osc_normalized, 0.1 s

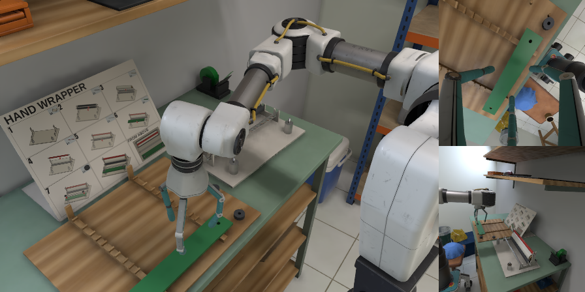R 372 178 942, 5 0 -100, -99 -13 -4, 92, tips 0 -52 199, 45 26 199, -46 27 200. Base. Camera -79 510 1616, 57 -54 -62, -68 -73 1

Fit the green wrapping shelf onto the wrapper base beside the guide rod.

[-0.017, 0.040, -0.034, -0.005, 0.011, 0.005, -0.05, 0.000, 0.000, 0.000, 0.000, 0.000, 0.000, 0.000, 0.000, 0.000, 0.000, 0.000, 0.000]
